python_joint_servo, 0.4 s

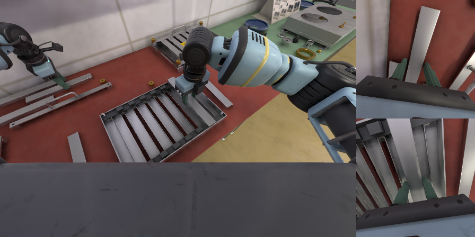R joints 108 20 -80 97 79 -96 40, 500 -46 42, 4 2 -100, 58 -81 0, 36. L joints 128 55 -114 62 -82 73 -48, 608 529 26, 11 8 -99, -80 -59 -13, 44. Torso joints 384. Base. Head 0 60. Camera 189 0 420, 50 0 -87, 0 -100 0
right.servo_j([1.891, 0.352, -1.393, 1.699, 1.382, -1.671, 0.698])
right.gripper.move(0.036)
left.servo_j([2.234, 0.954, -1.989, 1.074, -1.439, 1.267, -0.838])
left.gripper.move(0.044)
torso.move(0.384)
base.move(0.000, 0.000, 0.000)
head.move(-0.001, 1.048)

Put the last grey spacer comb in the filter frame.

right.servo_j([1.888, 0.334, -1.402, 1.663, 1.396, -1.688, 0.684])
right.gripper.move(0.027)
left.servo_j([2.163, 0.860, -1.956, 0.852, -1.323, 1.366, -0.983])
head.move(-0.002, 1.046)
